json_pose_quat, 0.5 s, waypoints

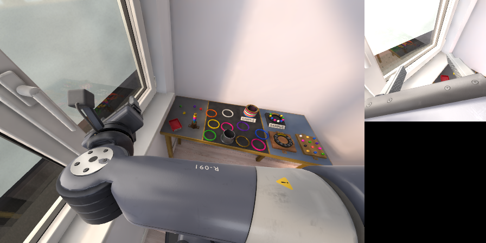R 214 393 501, 79 53 -31, 62 -68 40, 89. Camera 16 171 733, 64 14 -75, 22 -98 0
{"arm": {"position": [0.214, 0.393, 0.501], "rotation": [0.047, -0.705, -0.399, -0.585], "gripper": 0.089}}

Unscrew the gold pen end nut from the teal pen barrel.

{"arm": {"position": [0.316, 0.342, 0.428], "rotation": [0.000, -0.866, -0.191, -0.462], "gripper": 0.040}}
